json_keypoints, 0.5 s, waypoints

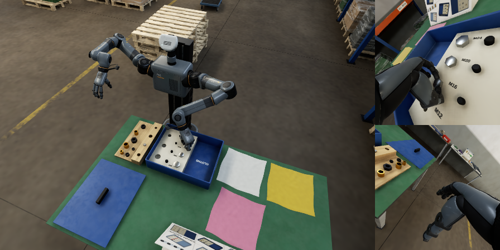R 429 -331 1059, 0 0 -100, 100 0 0, 96, tips 17 -13 122, 29 106 123, 6 107 125, -18 107 121. L 521 320 892, 0 0 -100, -47 -88 0, 9, tips 17 -28 108, 25 -62 109, 6 -45 64, -14 -43 57. Base. Camera 1229 588 1985, -61 -23 -76, -38 92 3
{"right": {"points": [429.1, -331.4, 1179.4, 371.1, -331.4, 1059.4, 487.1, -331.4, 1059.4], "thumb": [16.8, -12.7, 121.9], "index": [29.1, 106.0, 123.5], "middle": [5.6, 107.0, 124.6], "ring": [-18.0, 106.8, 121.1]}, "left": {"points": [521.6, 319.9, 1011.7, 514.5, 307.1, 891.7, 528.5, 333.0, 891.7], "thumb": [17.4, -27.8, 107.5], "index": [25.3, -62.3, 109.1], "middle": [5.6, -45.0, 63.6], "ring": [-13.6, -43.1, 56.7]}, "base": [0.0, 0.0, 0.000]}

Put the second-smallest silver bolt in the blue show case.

{"right": {"points": [428.9, -330.8, 1179.6, 370.9, -331.0, 1059.6, 486.9, -330.9, 1059.7]}, "left": {"points": [521.5, 320.7, 1011.4, 513.0, 305.4, 891.4, 529.6, 336.2, 891.4], "thumb": [17.3, -23.6, 107.5], "index": [25.4, -66.0, 109.0], "middle": [5.6, -44.6, 63.6], "ring": [-13.4, -42.7, 56.6]}, "base": [-0.1, 0.0, 0.000]}
